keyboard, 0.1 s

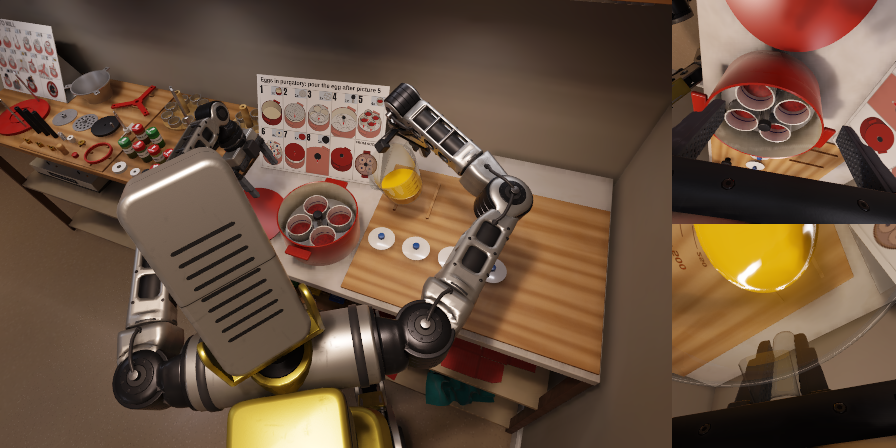R 134 734 741, 27 93 26, -70 0 72, 22. L -284 765 719, 36 93 -11, 31 0 95, 110. Base. Camera 964, -9 81 58, 99 12 0

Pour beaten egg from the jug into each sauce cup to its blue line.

R> a17 r4 w12 i2 q2 l1 x22
